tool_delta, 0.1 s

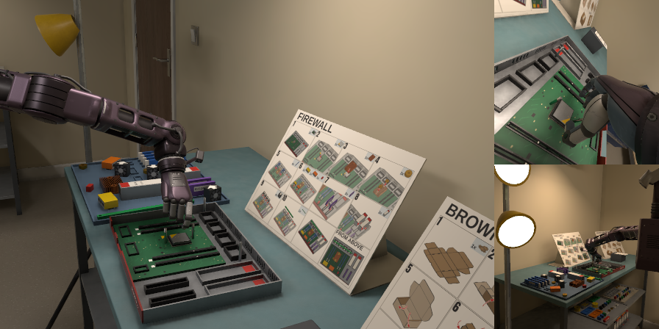R -129 501 963, -7 100 -6, 39 -2 -92, 33, tips 13 8 91, 13 70 92, 5 37 59, -9 35 51, -19 33 47. Base. Camera 554, 1 34 94, 100 -4 0

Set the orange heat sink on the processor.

R498501477500500500499t500501500i500500500m500500503r500500502l500501501 B500500500
